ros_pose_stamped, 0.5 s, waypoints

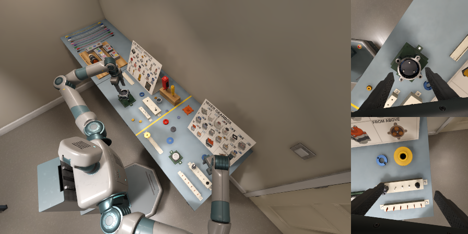R 602 -238 163, 0 0 -100, 0 -100 0, 128. L 296 628 157, 0 0 -100, 49 87 0, 80. Base. Camera 345 -317 1173, 20 45 -87, 91 -42 -1
right_pose: {position: {x: 0.6023, y: -0.2384, z: 0.1626}, orientation: {x: -1.000, y: 0.001, z: -0.002, w: 0.001}}
right_gripper: {position: 0.1280}
left_pose: {position: {x: 0.2962, y: 0.6285, z: 0.1566}, orientation: {x: 0.255, y: 0.967, z: -0.001, w: 0.002}}
left_gripper: {position: 0.0797}
base: {forward: 0.0000, left: 0.0000, turn_left: 0.000}

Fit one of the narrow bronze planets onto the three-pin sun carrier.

right_pose: {position: {x: 0.6021, y: -0.2384, z: 0.1628}, orientation: {x: -1.000, y: 0.001, z: -0.002, w: 0.001}}
left_pose: {position: {x: 0.2961, y: 0.6287, z: 0.1613}, orientation: {x: 0.255, y: 0.967, z: -0.001, w: 0.001}}
base: {forward: 0.0000, left: -0.0003, turn_left: 0.000}
